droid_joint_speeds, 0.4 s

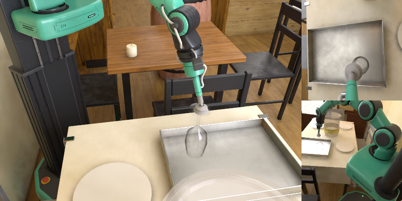R joints -1 56 12 60 0 35 -135, 698 12 195, 30 1 -95, -66 -72 -21, 0. Torso joints 818. Camera 942 -556 682, -49 64 -59, 80 60 -2

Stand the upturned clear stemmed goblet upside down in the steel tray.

[0.00, 0.04, 0.01, -0.01, 0.00, -0.04, 0.00, 1.00, 0.000]
